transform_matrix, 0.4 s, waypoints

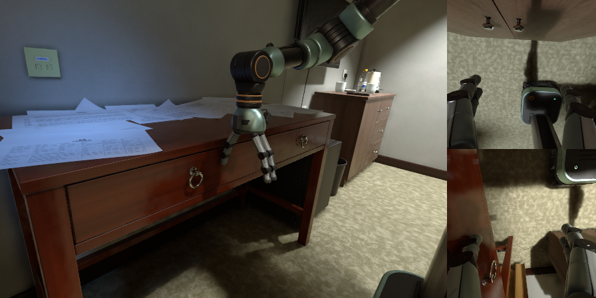R 376 -508 77, 0 5 -100, 0 100 5, 126, tips 0 -76 145, 12 73 147, -12 73 147. L 544 237 146, 0 0 -100, 0 -100 0, 126, tips 0 75 145, 12 -74 147, -12 -74 147. Camera 815 -167 300, -69 -66 -31, -70 71 6
right matrix: -1.000 -0.002 0.004 0.376 -0.002 0.999 0.051 -0.508 -0.004 0.051 -0.999 0.077; gripper: 0.126; thumb: 0.000 -0.076 0.145; index: 0.012 0.073 0.147; middle: -0.012 0.073 0.147
left matrix: 1.000 0.000 -0.002 0.544 0.000 -1.000 0.000 0.237 -0.002 0.000 -1.000 0.146; gripper: 0.126; thumb: 0.000 0.075 0.145; index: 0.012 -0.074 0.147; middle: -0.012 -0.074 0.147

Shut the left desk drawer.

right matrix: -1.000 -0.004 0.001 0.375 -0.004 0.999 0.034 -0.473 -0.002 0.034 -0.999 0.126; thumb: 0.000 -0.087 0.139; index: 0.012 0.074 0.147
left matrix: 1.000 0.000 -0.002 0.544 0.000 -1.000 0.002 0.237 -0.002 -0.002 -1.000 0.147
